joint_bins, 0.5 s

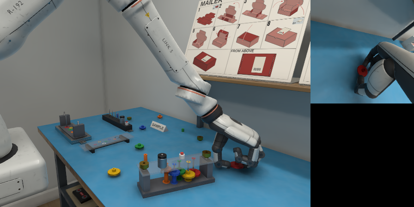R joints 19 41 102 -95 18 106, 686 -265 -1, 3 -3 -100, 71 -71 4, 18, tips 24 38 154, 24 93 155, 9 62 101, -14 57 90, -30 55 81. Torso joints 528. Base. Camera 93 -605 361, 61 76 -23, 78 -62 -1

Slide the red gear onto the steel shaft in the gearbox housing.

114 86 163 151 126 101 6 129 130 128 128 127 129 128 128 123 128 129 122 128 130 123 128 128 128 128
